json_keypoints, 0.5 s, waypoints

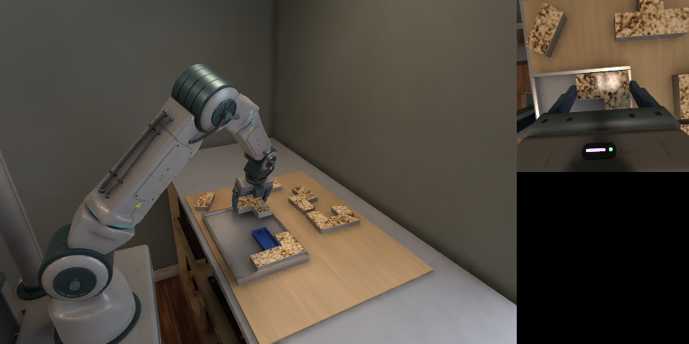R 504 304 65, -3 38 -92, 100 8 0, 98. Base. Camera 210 -537 628, 32 83 -45, 93 -36 0
{"arm": {"points": [507.3, 258.1, 175.6, 445.0, 299.6, 64.7, 562.9, 308.9, 65.0]}, "base": [0.0, 0.0, 0.000]}

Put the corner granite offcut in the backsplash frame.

{"arm": {"points": [508.1, 258.9, 164.6, 450.9, 300.8, 53.7, 558.8, 309.4, 54.1]}, "base": [-0.2, 0.0, 0.000]}
